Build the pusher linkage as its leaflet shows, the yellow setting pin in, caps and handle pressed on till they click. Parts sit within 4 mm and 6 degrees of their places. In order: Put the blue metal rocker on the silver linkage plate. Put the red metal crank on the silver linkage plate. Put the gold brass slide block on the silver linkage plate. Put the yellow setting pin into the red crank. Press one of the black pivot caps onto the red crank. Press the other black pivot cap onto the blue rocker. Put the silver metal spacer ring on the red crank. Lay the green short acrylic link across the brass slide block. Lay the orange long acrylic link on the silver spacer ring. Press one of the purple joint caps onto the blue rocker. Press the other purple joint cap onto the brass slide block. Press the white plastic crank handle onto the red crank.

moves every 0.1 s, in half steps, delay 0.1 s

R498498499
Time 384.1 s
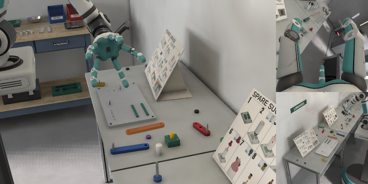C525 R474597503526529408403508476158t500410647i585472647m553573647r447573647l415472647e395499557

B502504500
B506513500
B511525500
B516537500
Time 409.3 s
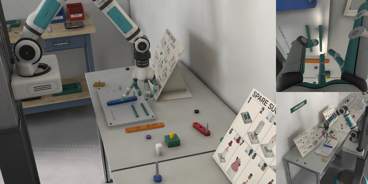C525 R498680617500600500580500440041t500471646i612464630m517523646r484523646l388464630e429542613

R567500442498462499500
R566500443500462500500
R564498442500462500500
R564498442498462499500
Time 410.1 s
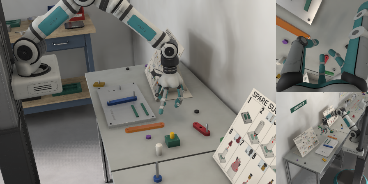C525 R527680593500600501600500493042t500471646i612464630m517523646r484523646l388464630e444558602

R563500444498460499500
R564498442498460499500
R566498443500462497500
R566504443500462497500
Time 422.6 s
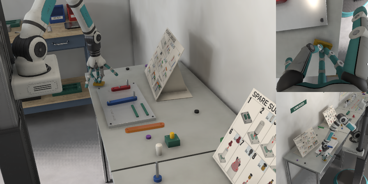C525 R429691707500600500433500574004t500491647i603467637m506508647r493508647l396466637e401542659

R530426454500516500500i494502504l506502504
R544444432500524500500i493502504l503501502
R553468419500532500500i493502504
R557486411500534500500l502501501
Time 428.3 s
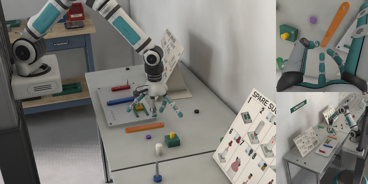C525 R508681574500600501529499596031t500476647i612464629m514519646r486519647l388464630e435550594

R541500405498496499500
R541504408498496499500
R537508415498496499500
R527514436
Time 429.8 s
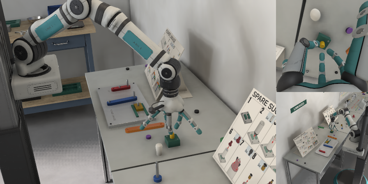C525 R520684549500600500525500597031t500476647i612464629m514519646r486519647l388464630e442563582

hold
R497516503
R499532504t500502500m499499500r501498500
R499534504t500505500m497496500r503495500
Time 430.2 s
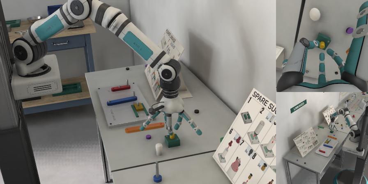C525 R520688550500600500525500597030t500477647i612464629m514519646r486519647l388464630e443565581

R499526502t500509500m495494500r505493500
R497514500t500505500m494492500r504495500
Rt500505500m497496500r504495499
Rr502498499
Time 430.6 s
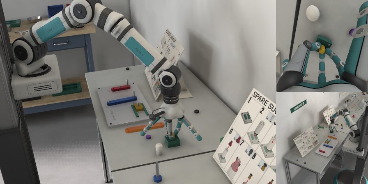C525 R520692550500600500525500597016t500484647i612464629m509513647r491513647l388464630e445567581

Rt500505497i499500501m498498497r503496497l501500501
Rt500509494i495501504m496494495r505493495l506502505
Rt500511493i494502505m495492494r506491494
R499492502i494502505m495493496r505492495l506502505
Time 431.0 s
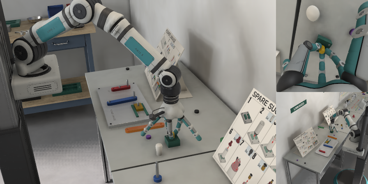C525 R520692550500600500525500597013t500486646i609465632m509512646r491512646l392465633e445567581

R499470502i494502505l506502505
R495446506i494502505l506502505
R482430527500498500500i494502504l506502504
R471430551499496502500i494502504l506502504
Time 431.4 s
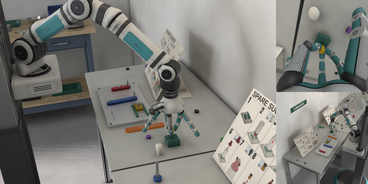C525 R519682552500600500525500597013t500486646i602467638m508512646r491512646l399467639e441560583

R458450578499494502500t500511494i493502504m495492495r506491495l506502504
R451476595500494500500i493502504r506491494l506502504
R446492601500492500500i493502504
R446496601502492501500i493502503
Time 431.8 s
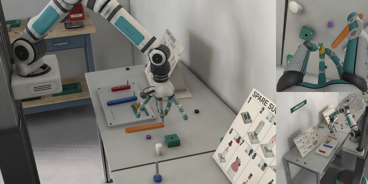C525 R509676570501600499520501598013t500486646i594469643m508512646r492512646l405469643e433548593

R446498601502492501500
R446498601502494501500
R446498601502494501500
R447498600502492501500
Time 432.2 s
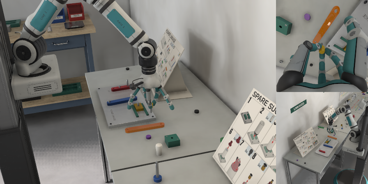C525 R498676592500600499515501599013t500486646i589471645m508512646r492512646l406469644e426541603

R445498598500492500500
R445498598501492498500
R447498600503492500500
R447500600502492501500
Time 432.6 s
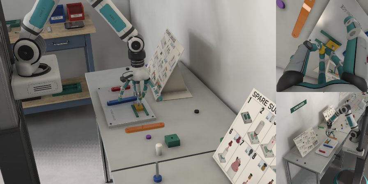C525 R486675614501600500509500600013t500486646i589471644m508512646r492512646l406469644e419536612

R447500600502494501500
R445498598502494501500
R445498598502492501500
R447498600502492501500
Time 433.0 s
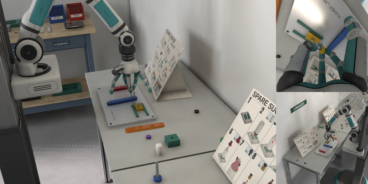C525 R475676636500600499504501600013t500486646i589471644m508512646r492512646l406469644e413533620

R447498600503492500500
R447498600503492500500
R447498600502492501500
R448500598502494501500
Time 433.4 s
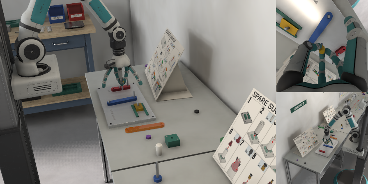C525 R463676658500600499498501600013t500486646i589471644m508512646r492512646l406469644e408532629

R448504595503494500500
R451508592503492500500
R459514573502494501500
R475520550502496501500
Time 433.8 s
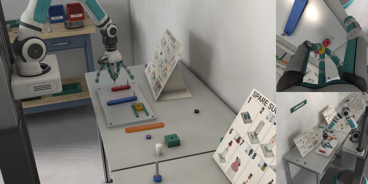C525 R453678677500600499493501600013t500486646i589471644m508512646r492512646l406469644e406533638

R487514523
hold
hold
hold
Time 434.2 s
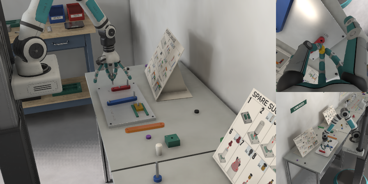C525 R451680680500600500492500600013t500486646i589471644m508512646r492512646l406469644e407535640

hold
hold
R501498496
hold
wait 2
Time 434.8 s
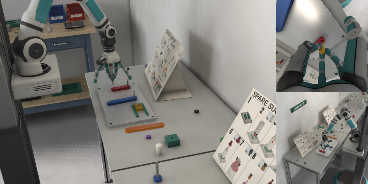C525 R452680680500600500492500600013t500486646i589471644m508512646r492512646l406469644e407535640

R500514497
R501530496
R501532496
R500524497
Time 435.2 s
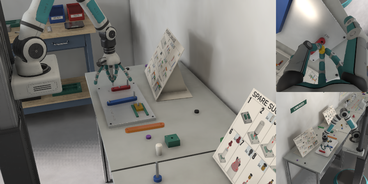C525 R452684680500600500492500600013t500486646i589471644m509512646r492512646l406469644e410537642

R498522499
R497522500
R498524499
R498522499
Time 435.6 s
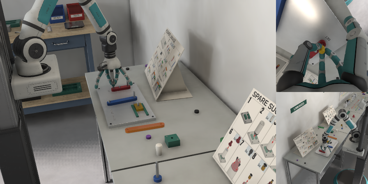C525 R452689680500600500492500600013t500486646i589471644m508512646r492512646l406469644e413540645

R498514496
hold
hold
hold
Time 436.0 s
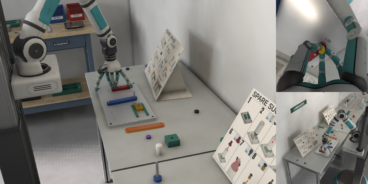C525 R452692680500600500492500600013t500486646i589471644m509512646r492512646l406469644e414541646

R498498499t500506497m497496498r503496498
R498496499t500499500m500499500r500499500
Rm500501500r500501500
R498496496m500501500r500501500
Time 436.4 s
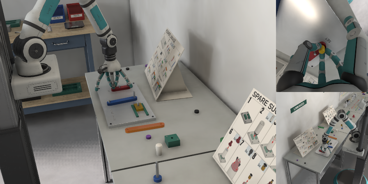C525 R452692680500600500492500600015t500484646i589471644m509512646r491512647l406469644e414541646

Rt500500499m501501499r499501499
Rt500499499i502500499m501501499r499501499l499500499
Rt500495500i504499498m503504500r496504500l497499498
R500488500t500497500i507498497m502502500r498502500l494498497
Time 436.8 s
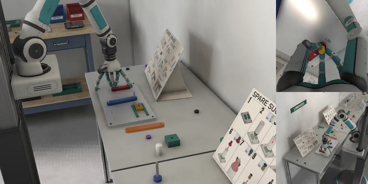C525 R452691680500600500492500600019t500482646i590471644m510514645r490514646l406469643e414540645

R499464502t500495501i511496494m503505501r497504501l491497494
R502448515t500495501i514495492m503505501r497505501l489497492
R509450550500498500500i514495491l489496491
R515466585t500497500i510497492m502503500r498503500l491497492
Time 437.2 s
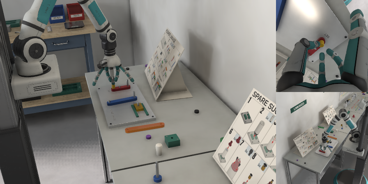C525 R453683685500600500492500600032t500476647i606465635m514519646r486519647l394466635e409537644

R520484605500496500500i506498495l494498495
R521494609500496500500m501501500l496499497
R521498609500496500500
R520498608i504499496l499500499
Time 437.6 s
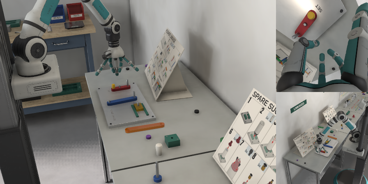C525 R458681708500600499489501599035t500475647i610464632m515521646r485521647l387463629e411545655

R520498608503496500500
R520498608503496500500
R520498608503496500500i503499497l498499498
R518498609501496498500i504499496
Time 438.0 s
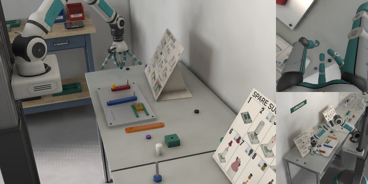C525 R462681732500600499487501599035t500475647i610464632m515521646r485521647l389464631e414556666

R520498608
R520502605503496500500i503499497l499500499
R519510597
R517520584501498498500
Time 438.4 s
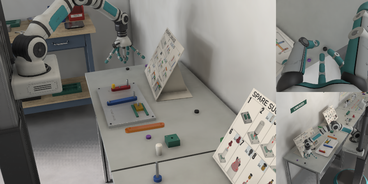C525 R466682755500600499484500599035t500475647i611464631m515521646r485521647l388464630e417574678

R509534556501498498500
R505542528l498499498
R501528508
hold
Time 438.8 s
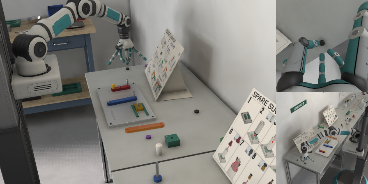C525 R468690764500600499483501599035t500475647i611464631m515521646r485521647l388464630e418587683

Rl500500499
hold
R498502499
R500520500
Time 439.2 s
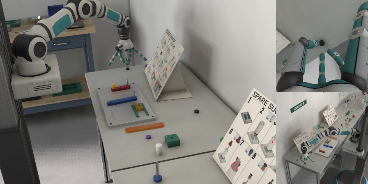C525 R468690764500600500483500599035t500475647i611464631m515521646r485521647l388464629e418587683

R502540501t500502500i501500499m499499500r501498500
R503544500t500505500m497496500r503496500l499500500
R500536497t500508500m495493500r505493500
R498518496t500505500i502499498m494492500r503496500
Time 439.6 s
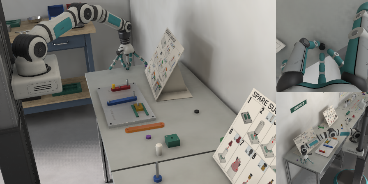C525 R468699764500600500483500599027t500479647i610464632m513518647r487517647l386463628e419594684

R497504497t500505500m497496500r503495500
Rm499498500r502498500
Rt500504498i501500499m499498498r502497498l502500502
Rt500508495i498501502m497494496r504495496l505501504
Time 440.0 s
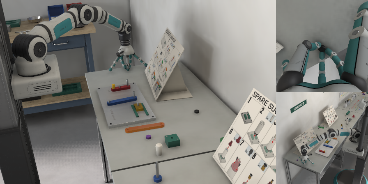C525 R468699764500600500483500599019t500482647i611464631m510514647r490514647l387463629e419594685

Rt500510494i495502505m495492495r505493495l506502505
R500496497502500501500i493502506l506502505
R498474496t500510495i493502506l506502505
R498448487i494502504l506502505
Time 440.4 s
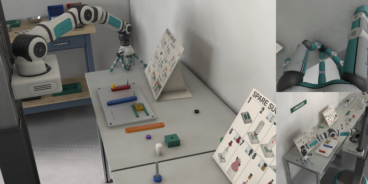C525 R468698764499600500483500599017t500483646i605466637m510514646r491513646l394465635e419593684

R495428466i496501503m495492495l506502504
R492426440i496501502l506502504
R490444414500498500500i495501503l506502504
R489470397i497501502l507502504
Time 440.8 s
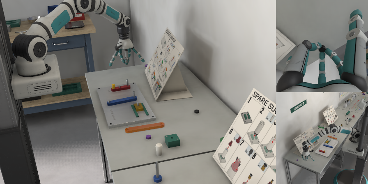C525 R467684753500600501483499599017t500484646i598468641m510514646r491513646l401468640e418573677

R489488392497496500500i495502503l506502504
R489494392
R487498390500498500500i498501501l503501502
R487498387500498500500i498501501l501500500
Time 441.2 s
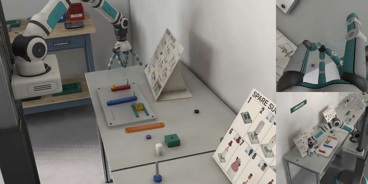C525 R465683730500600501481499598017t500484646i594470643m510514646r491513646l407470644e416557666

R486496389
R487496390497498500500
R487498390497496500500i498501501l502501501
R487500390
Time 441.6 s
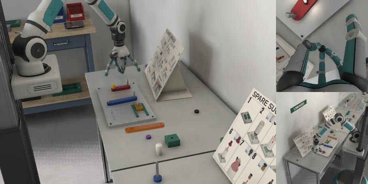C525 R463683706500600500479500598017t500484646i593470644m510514646r491513646l408470644e415546654

R489500392500498500500
R489502397500498500500i498500501l502501501
R490506417
R492510440497498500500
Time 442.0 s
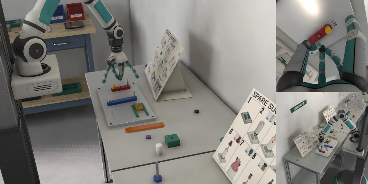C525 R460684685500600501477499597017t500484646i591471645m510514646r491513646l410471645e414540645

R495508469
R496502489
hold
hold
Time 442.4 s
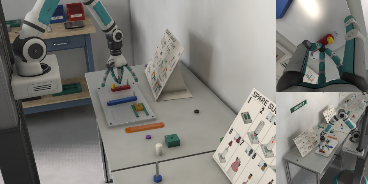C525 R460685682500600500477500597017t500484646i590471645m510514646r491513646l411471645e414540644

R501514498t500515492i500500499m493488493r507490494l499500499
R501528498t500517489m491486491r508488492
R501528498t500517489i499500500l500500499
R500522497m491485490
